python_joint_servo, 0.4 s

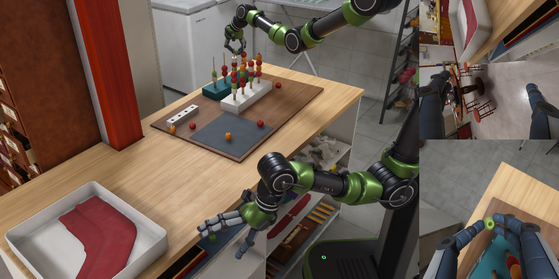R joints 56 48 54 17 -63 121, 488 -853 136, -10 -36 -93, -99 14 5, 13, tips 0 -16 145, 12 15 146, -12 14 147. L joints 15 5 113 0 -104 0, 593 352 102, 78 20 -60, -58 -15 -80, 126, tips 0 75 145, 12 -74 147, -12 -74 147. Torso joints 636. Base. Camera 581 1011 861, 3 -83 -56, -100 0 -6
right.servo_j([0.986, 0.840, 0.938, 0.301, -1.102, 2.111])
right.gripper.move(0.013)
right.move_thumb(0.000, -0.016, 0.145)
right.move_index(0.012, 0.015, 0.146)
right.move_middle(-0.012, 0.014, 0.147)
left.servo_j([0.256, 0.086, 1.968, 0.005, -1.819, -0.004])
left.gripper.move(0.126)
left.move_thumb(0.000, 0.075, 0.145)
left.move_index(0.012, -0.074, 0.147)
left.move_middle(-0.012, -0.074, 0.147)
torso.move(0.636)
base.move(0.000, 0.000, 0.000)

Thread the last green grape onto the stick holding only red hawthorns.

right.servo_j([0.862, 0.793, 1.257, 0.153, -1.330, 2.353])
right.gripper.move(0.000)
right.move_thumb(0.000, -0.010, 0.143)
right.move_index(0.012, 0.010, 0.145)
right.move_middle(-0.012, 0.009, 0.145)
left.servo_j([0.256, 0.085, 1.969, 0.005, -1.819, -0.004])
